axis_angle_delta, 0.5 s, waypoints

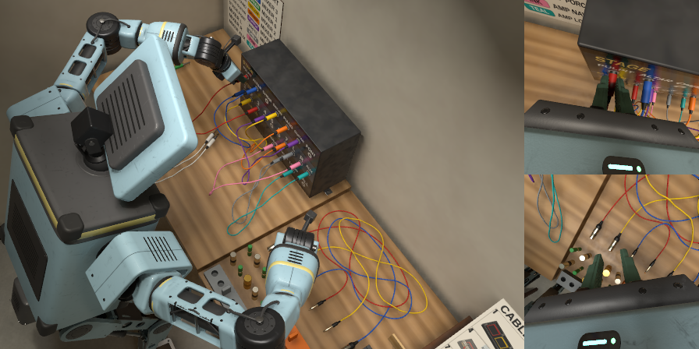R 473 -306 176, 26 27 -93, 70 -71 -1, 30. L 654 288 220, 57 -1 -82, 0 -100 0, 13. Base. Camera 10 -743 1519, 32 43 -84, 84 -53 5

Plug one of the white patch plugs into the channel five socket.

right position: 0.0 0.0 0.0
left position: 0.1 0.0 0.1; rotation: 0.04 -1.00 0.00 0.7; gripper: 3.0
base: 0.0 0.0 0.0
